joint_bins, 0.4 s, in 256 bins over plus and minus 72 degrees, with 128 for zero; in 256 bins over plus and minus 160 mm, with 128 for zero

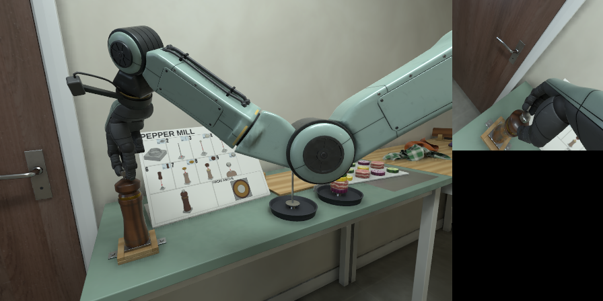R joints -16 53 76 -26 -100 34, 809 135 201, 0 -1 -100, 87 -49 0, 34, tips 19 29 149, 31 83 150, 8 83 149, -13 49 79. Torso joints 589. Base. Camera 404 488 325, 40 -90 -19, -92 -39 -6

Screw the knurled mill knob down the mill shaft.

141 125 136 173 137 69 76 128 128 128 128 128 128 128 128 128 128 128 128 128 128 128 128
